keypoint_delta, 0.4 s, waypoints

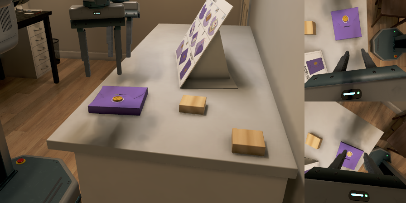R -133 271 752, 1 100 1, -99 1 -13, 70. L -115 295 982, -4 96 -26, -99 0 13, 50. Base. Camera 1224, -1 44 90, 100 2 0

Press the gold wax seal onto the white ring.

R500495499498501498498499499 L500500500500501500500500500 B500500500
